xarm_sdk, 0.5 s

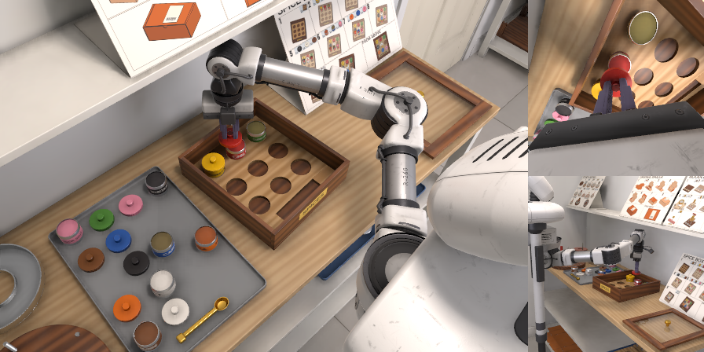R 759 -131 109, 0 1 -100, -71 -71 -1, 14. Base. Camera 206 351 967, 39 -42 -82, -73 -68 1
arm.set_servo_cartesian([758.8, -130.7, 108.7, -179.5, 0.6, -44.8])
arm.set_gripper_position(112)
base.move(0.0, 0.0, 0.0)

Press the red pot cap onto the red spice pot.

arm.set_servo_cartesian([761.2, -148.8, 108.6, -179.6, 0.4, -44.8])
arm.set_gripper_position(4)
base.move(0.0, -0.1, 0.0)
